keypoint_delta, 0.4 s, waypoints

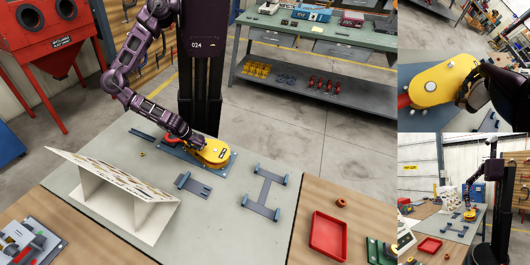R 7 726 618, 0 100 0, 100 0 6, 7, tips 15 26 91, 15 53 92, 6 37 55, -8 34 49, -18 33 44. Base. Camera 787, 1 71 71, 100 -2 0

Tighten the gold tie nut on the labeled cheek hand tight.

R500500501513501514486501480t500509495i502489494m500501498r500501498l500501499 B500500500
